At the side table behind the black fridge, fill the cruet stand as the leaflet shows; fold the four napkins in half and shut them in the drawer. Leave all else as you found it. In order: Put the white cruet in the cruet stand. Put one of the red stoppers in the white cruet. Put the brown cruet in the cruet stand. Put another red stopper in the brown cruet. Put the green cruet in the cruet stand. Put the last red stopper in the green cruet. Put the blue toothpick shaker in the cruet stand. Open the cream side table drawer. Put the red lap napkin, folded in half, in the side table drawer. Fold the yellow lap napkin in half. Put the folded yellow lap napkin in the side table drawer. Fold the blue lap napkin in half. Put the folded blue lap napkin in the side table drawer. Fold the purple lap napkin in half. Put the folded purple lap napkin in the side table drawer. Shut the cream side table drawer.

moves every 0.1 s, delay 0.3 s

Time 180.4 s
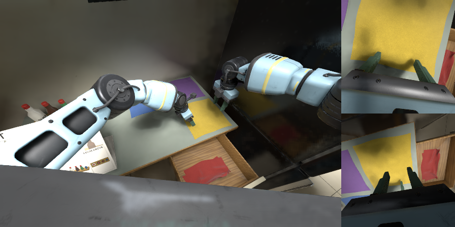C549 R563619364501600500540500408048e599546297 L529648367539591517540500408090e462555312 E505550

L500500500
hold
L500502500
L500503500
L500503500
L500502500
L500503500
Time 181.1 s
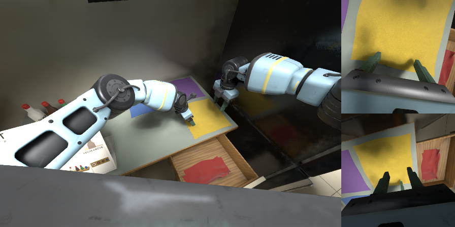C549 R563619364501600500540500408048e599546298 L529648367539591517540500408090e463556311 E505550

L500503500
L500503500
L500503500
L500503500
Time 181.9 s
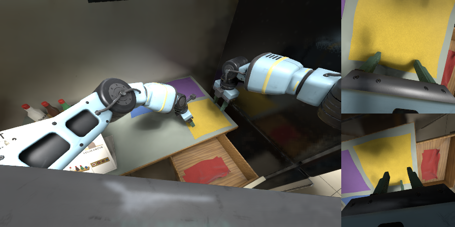C549 R563619364501600500540500408048e599546298 L529650367539591517540500408090e463558311 E505550

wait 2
L498502498499500501500
L495502497498500502500
L491502495498500503500
L486502493497500504500
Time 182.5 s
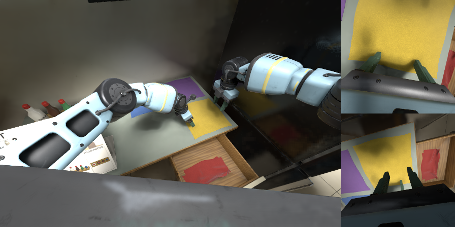C549 R563619364501600500540500408048e599546298 L529650367538591518540501408090e463558311 E505550

L482502491497500505500
L481502490497500506500
L481502490496500506500
L480501491496499506500
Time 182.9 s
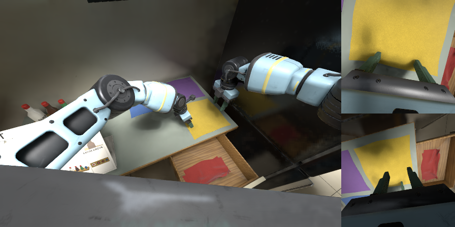C549 R563619364501600500540500408048e599546298 L525650365534593515539501408090e461554312 E505550

L480501490496499507500
L481500490496500507500
L481500491497500506500
L482499491497500506500
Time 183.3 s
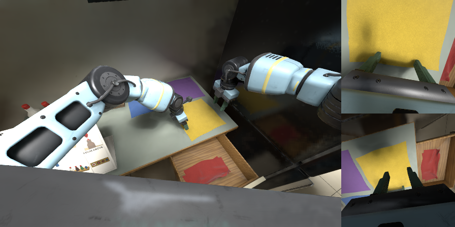C549 R563619364501600500540500408048e599546297 L517650361526596512540500408090e459549313 E505550

L482499491497500506500
L483500491497500506500
L482502491497500506500
L482503491497500506500
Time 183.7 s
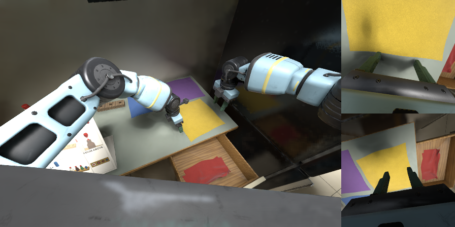C549 R563619364501600500540500408048e599546297 L509650357517598507540500408090e457544314 E505550

L481503491498500506500
L482503491498500506500
L484502492497500505500
L487503493497500504500
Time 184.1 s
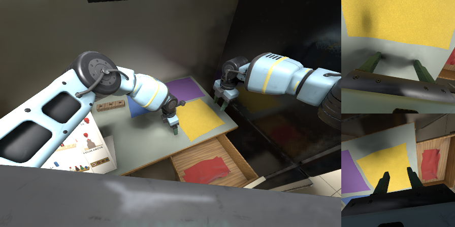C549 R563619364501600500540500408048e599546297 L501651353508600503540500408090e455542314 E505550

L490502495498500503500
L493502496
L496501498499499501500
hold
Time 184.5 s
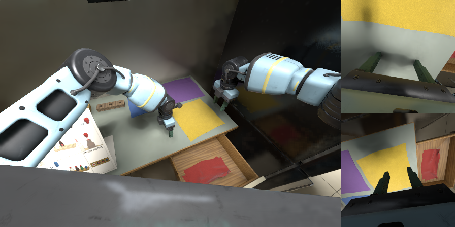C549 R563619364501600500540500408048e599546298 L495651350501600501539500408090e453541315 E505550

hold
L501498500499500500496e494503501
L502493500499500500487e492502501
L504487502500499500500e493497501
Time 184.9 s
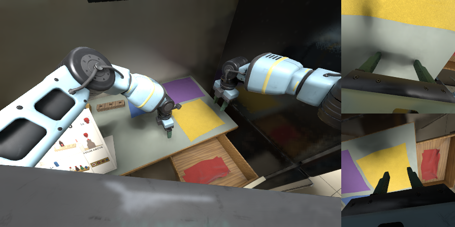C549 R563619364501600500540500408048e599546298 L494651349500600500539500408090e453541315 E505550

L506482503500499500489e493495501
L512483506501499499500e495499501
L520483511502498497493e498503500
L525491512502497495500e500513500
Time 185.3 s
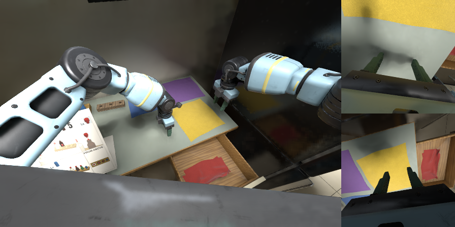C549 R563619364501600500540500408048e599546298 L495648350500600500540500408070e450541315 E505550

L528498513503497493494e502520500
L529501514503497493500e504523499
L529500515504497493493e509521498
L528502514504497493500e514517496
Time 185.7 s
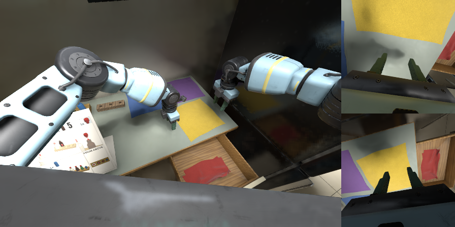C549 R563619364501600500540500408048e599546297 L504642354505600502543500410053e449545315 E505550

L527503514504497493500e517514495
L518512508e515517495
L508517503501499498500e510517496
L502514502e506512497
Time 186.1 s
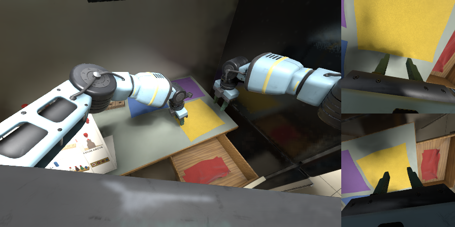C549 R563619364501600501540500408048e599546298 L516643361515598508547500412046e455554314 E505550

L500509501e504507498
L500506499e502505499
Le500501500
hold
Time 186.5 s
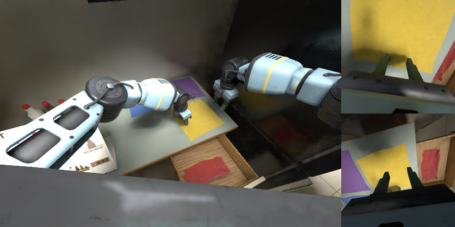C549 R563619364501600500540500408048e599546298 L520648363518598510549500413046e458559312 E505550

L500501500
hold
hold
L500501500
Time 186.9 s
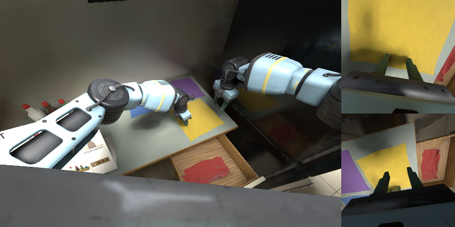C549 R563619364501600500540500408048e599546298 L520649362518598510548500413046e459560312 E505550

L500503500
L500503500
L500503499
L500504499
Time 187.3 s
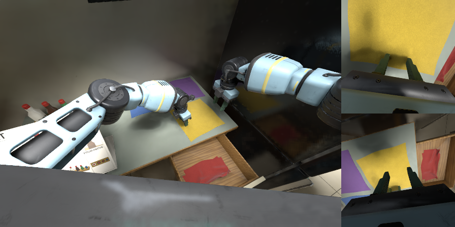C549 R563619364501600500540500408048e599546298 L520650363518598510548500413046e459560312 E505550

L500504500
L500503500
L500504500
hold
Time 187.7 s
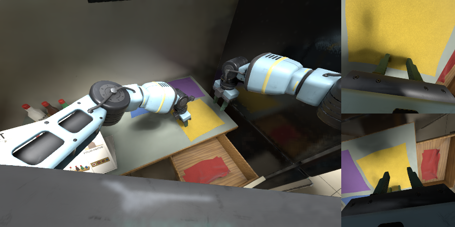C549 R563619364501600500540500408048e599546298 L520651363518598510548500413046e459561312 E505550

hold
L500503500
hold
hold
L500503500499500500495
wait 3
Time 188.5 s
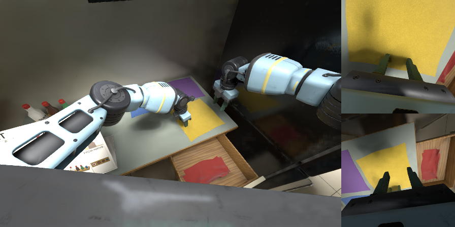C549 R563620364501600500540500408048e599546298 L520651363518598510549500413046e459561312 E505550

L501503499500501499496
hold
L501502498499500500500
L501503498
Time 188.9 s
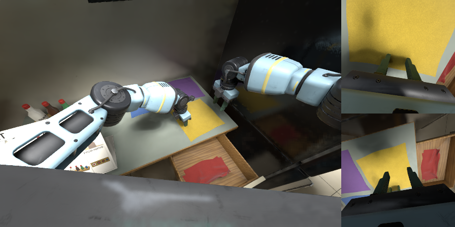C549 R563619364501600500540500408048e599546298 L519651363518598510548501412037e459561312 E505550

hold
hold
hold
hold
hold
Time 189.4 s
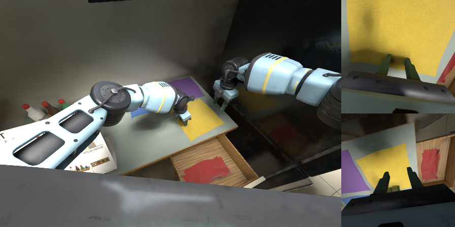C549 R563619364501600500540500408048e599546298 L519651363517598510549501413037e459561312 E505550

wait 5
L501504498
hold
L501503498
hold
L501503499499500499497
L501503498499500499490
hold
L501504497499501500509
hold
L499503501
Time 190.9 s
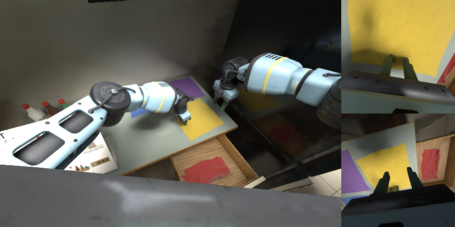C549 R563619364501600500540500408048e599546298 L519651363518598510549500413028e459561312 E505550

L500503501500500500496
hold
hold
hold
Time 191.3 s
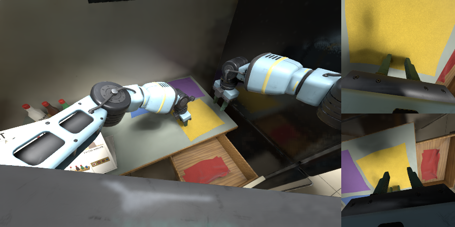C549 R563619364501600500540500408048e599546298 L520651362518598510548500412036e459561312 E505550

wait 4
L500504500
hold
L500503500
hold
hold
hold
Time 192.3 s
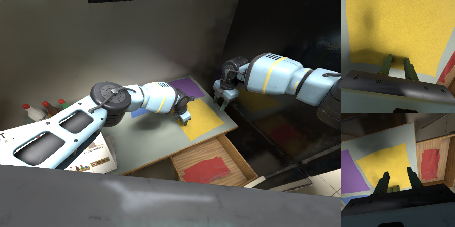C549 R563619364501600500540500408048e599546298 L520651363517598510548500412032e459561312 E505550

hold
hold
hold
hold
hold
hold
L500504500
hold
L500503500
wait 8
L500504500
hold
L500503500
hold
hold
hold
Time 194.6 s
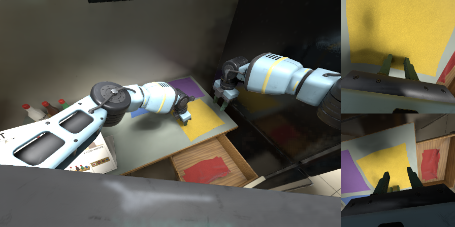C549 R563619364501600500540500408048e599546298 L520651363517598510548500412032e459562312 E505550

hold
hold
hold
hold
L500504500
hold
L500503500
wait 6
L500504500499500499495
hold
L501503498
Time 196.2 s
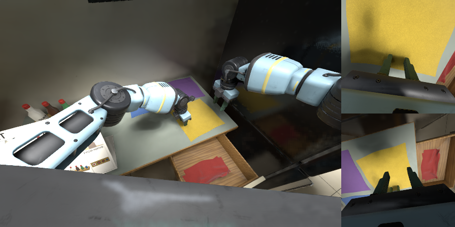C549 R563619364501600500540500408048e599546298 L520651363517598510548500412032e459562312 E505550

hold
L501504498500500500495
hold
L501503498499500500495
hold
